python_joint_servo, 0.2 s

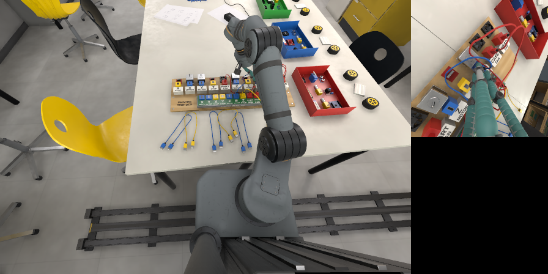R joints 21 -33 56 63 -59 84 0, 684 -112 67, 3 -54 -84, 4 -84 55, 20. Torso joints 636. Base. Head 0 63. Camera 4 169 699, 45 0 -89, 0 -100 0
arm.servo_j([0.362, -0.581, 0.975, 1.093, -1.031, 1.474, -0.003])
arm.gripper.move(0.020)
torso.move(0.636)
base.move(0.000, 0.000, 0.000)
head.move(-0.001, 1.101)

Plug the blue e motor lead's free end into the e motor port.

arm.servo_j([0.362, -0.582, 0.973, 1.095, -1.031, 1.476, -0.005])
arm.gripper.move(0.035)
